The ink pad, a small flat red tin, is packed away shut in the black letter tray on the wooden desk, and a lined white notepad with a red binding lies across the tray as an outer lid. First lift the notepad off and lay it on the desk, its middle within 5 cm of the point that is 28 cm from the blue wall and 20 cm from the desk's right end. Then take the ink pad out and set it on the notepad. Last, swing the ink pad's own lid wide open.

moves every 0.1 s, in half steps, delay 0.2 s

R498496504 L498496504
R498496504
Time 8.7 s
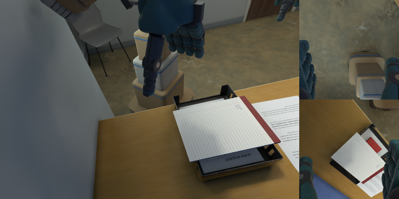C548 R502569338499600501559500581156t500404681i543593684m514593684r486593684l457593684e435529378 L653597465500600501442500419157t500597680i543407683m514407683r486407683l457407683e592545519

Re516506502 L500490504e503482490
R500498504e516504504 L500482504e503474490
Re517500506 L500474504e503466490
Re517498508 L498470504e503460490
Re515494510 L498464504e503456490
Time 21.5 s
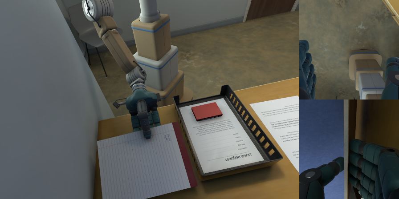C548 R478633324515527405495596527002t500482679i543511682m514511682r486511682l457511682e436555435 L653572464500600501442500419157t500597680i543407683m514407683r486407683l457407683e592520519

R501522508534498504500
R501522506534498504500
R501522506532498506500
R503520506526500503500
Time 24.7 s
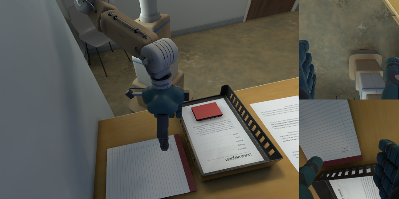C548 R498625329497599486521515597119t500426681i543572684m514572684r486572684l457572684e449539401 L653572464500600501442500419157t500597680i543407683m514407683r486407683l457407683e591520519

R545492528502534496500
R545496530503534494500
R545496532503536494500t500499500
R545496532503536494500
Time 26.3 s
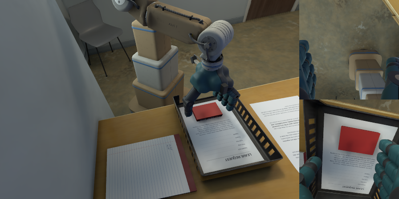C548 R537631350501600498596500527121t500425681i543572684m514572684r486572684l457572684e481539406 L653572465500600501442500419157t500597680i543407683m514407683r486407683l457407683e591520519

R507506505
hold
hold
R495494505
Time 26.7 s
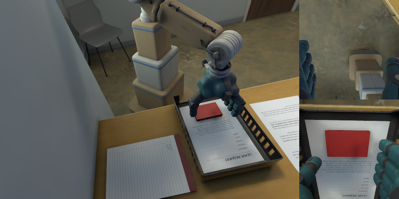C548 R542636351501600501599499516121t500425681i543572684m514572684r486572684l457572684e487535405 L653572464500600501442500419157t500597680i543407683m514407683r486407683l457407683e591521519

hold
R497492506e515494496 L500502504
Re508506497 L498508504e505498491
Re504516497 L498516504e505506491
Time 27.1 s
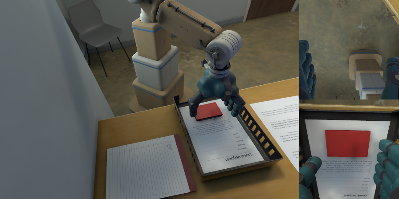C548 R541636351501600501599499517121t500425681i543572684m514572684r486572684l457572684e486536405 L653572465500600501442500419157t500597680i543407683m514407683r486407683l457407683e591520519

Re502522496 L498520504e505512491
Re503526494 L498526504e505516491
Re503530494 L498530504e505522491
Re503534494 L498534504e505524491
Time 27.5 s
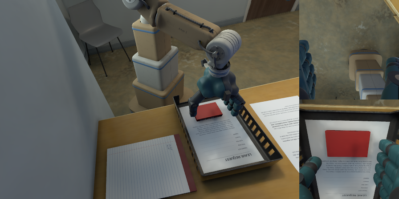C548 R541635351501600501599499517121t500425681i543572684m514572684r486572684l457572684e483541406 L653576465500600501442500419157t500597680i543407683m514407683r486407683l457407683e591524519

Re503534492 L498536502e505526491
Re505534493 L498536502e505528491
Re505532491 L498536504e505528491
Re507530491 L498534504e505526493
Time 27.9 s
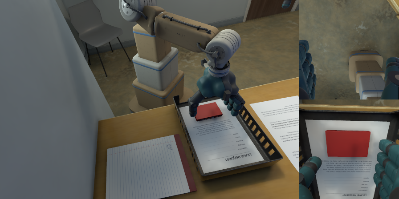C548 R541635351501600500599499517121t500425681i543572684m514572684r486572684l457572684e480551406 L653584465500600501442500419157t500597680i543407683m514407683r486407683l457407683e591532519

Re509526491 L500532504e505524493
Re511522491 L500526504e505518493
Re513516493 L498522504e505514493
R500498504e513510493 L498516504e505506493
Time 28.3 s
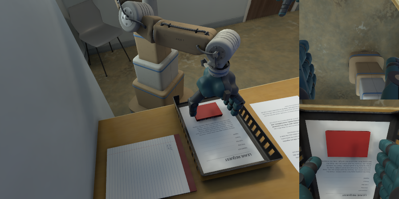C548 R541635351501600500599499517121t500425681i543572684m514572684r486572684l457572684e477561404 L653593465500600501442500419157t500597680i543407683m514407683r486407683l457407683e592543519

Re515504496 L498510504e505500493
hold
hold
hold
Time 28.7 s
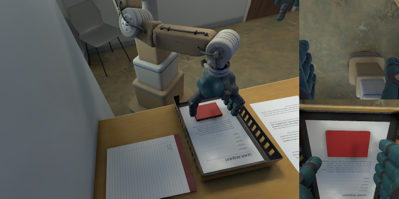C548 R541635351501600501599499517121t500425681i543572684m514572684r486572684l457572684e476564404 L653597465500600501442500419157t500597680i543407683m514407683r486407683l457407683e591545519

hold
R495516505
R493534507498502502500t500502500i500498500m500498500r500498500l500498500
R493540507t500503500i500499500m500499500r500499500l500499500 L498498504
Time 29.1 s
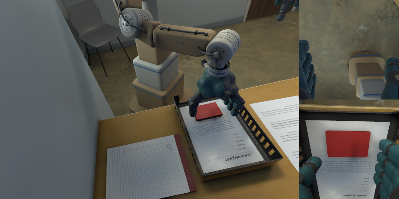C548 R541635351501600501599499517121t500425681i543572684m514572684r486572684l457572684e476564404 L653597465500600501442500419157t500597680i543407683m514407683r486407683l457407683e592545519

R499528506t500501500i500499500m500499500r500499500l500499500
R500518504t500504500i500498500m500498500r500498500l500498500
R498512504t500500499i500499500m500499500r500499500l500499500
R498510502t500500499
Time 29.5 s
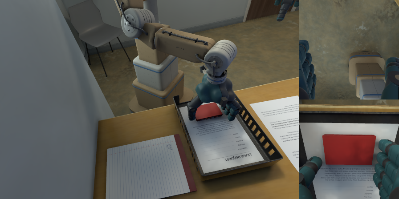C548 R541644352500600500599500516119t500426681i543571684m514571684r486571684l457571684e478565406 L653597465500600501442500419157t500597680i543407683m514407683r486407683l457407683e591546519

R498510504t500499500
R500504504
R500502504500500498500
hold
